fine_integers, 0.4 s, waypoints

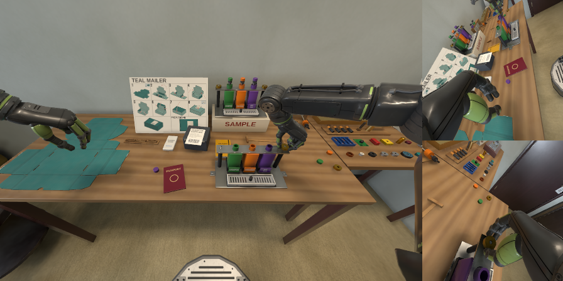R 492 -287 142, 0 -1 -100, -13 -99 1, 22, tips 14 27 124, 24 65 126, 6 64 125, -10 43 56, -22 42 51. L 400 399 237, 0 0 -100, -47 88 -1, 14, tips 15 -32 124, 23 -61 126, 7 -61 125, -10 -40 66, -21 -39 59. Base. Head 0 43. Camera 106 2 531, 73 0 -68, 0 -100 0
49243,-28715,14191,31278,-2096,-55,2245,1433,2727,12444,2417,6509,12584,629,6435,12531,-981,4294,5561,-2201,4166,5067,39977,39919,23701,-7611,30469,-83,1387,1480,-3223,12416,2348,-6142,12561,651,-6077,12508,-970,-3996,6589,-2125,-3873,5930,0,0,0,0,7488

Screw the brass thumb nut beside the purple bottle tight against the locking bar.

49190,-28644,14963,29405,11056,-18,3660,1507,2065,12435,2396,7295,12579,623,7232,12562,-981,4094,6160,-2101,3966,5666,39895,39904,23725,-7613,30470,-58,1388,1479,-3240,12413,2332,-6201,12531,648,-6131,12440,-974,-4003,6598,-2103,-3863,5924,14,-9,0,17,7491
